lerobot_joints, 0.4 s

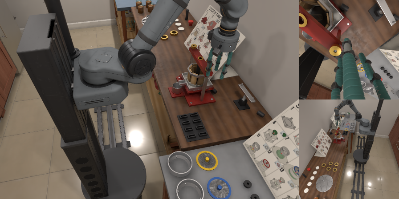R joints 30 -43 31 100 -15 58 -92, 562 2 1026, -1 1 -100, 100 -4 -1, 54. Torso joints 840. Base. Camera 108 -682 1648, 15 68 -72, 98 -22 -1
{"j1.pos": 30.3, "j2.pos": -42.6, "j3.pos": 30.7, "j4.pos": 99.9, "j5.pos": -15.0, "j6.pos": 58.1, "j7.pos": -91.6, "grip.pos": 43, "t1.pos": 839.9, "forward.pos": 0.0, "left.pos": 0.0, "turn_left.pos": 0.0}

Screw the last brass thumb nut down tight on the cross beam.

{"j1.pos": 28.8, "j2.pos": -45.2, "j3.pos": 28.7, "j4.pos": 103.2, "j5.pos": -14.5, "j6.pos": 56.6, "j7.pos": -87.0, "grip.pos": 39, "t1.pos": 839.9, "forward.pos": 0.0, "left.pos": 0.0, "turn_left.pos": 0.0}
